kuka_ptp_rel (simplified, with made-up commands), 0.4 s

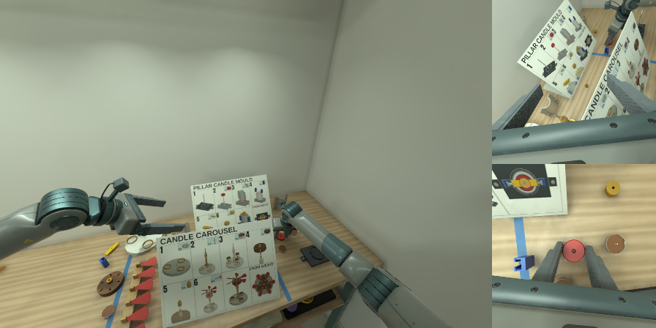R joints 48 18 -51 74 -145 80 32, 761 -141 819, 34 4 -94, 13 -99 0, 46. L joints 36 75 -29 136 -110 57 13, 553 293 1138, 63 -44 -64, -65 -75 -12, 128. Torso joints 793. Base. Camera 147 7 1548, 89 5 -45, 6 -100 0

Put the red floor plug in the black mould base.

R: PTP_REL {A1 0.23, A2 0.10, A3 0.03, A4 0.39, A5 0.15, A6 0.53, A7 0.12}
R: GRIP(33.0)
